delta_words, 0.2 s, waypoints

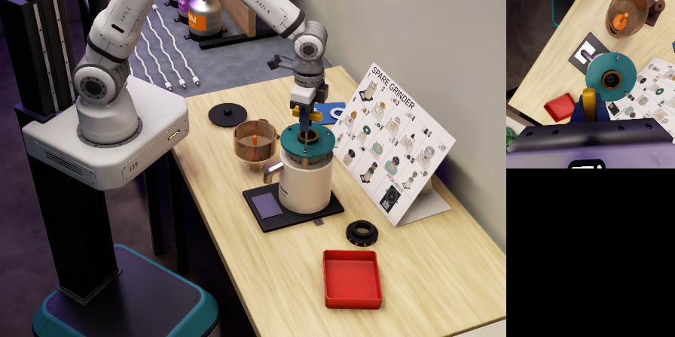R 127 1044 1403, 1 100 0, 39 0 92, 16. Base. Camera 1343, 0 64 76, 100 0 0

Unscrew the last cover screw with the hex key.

R up 5 cw 2 close 16 B500500500
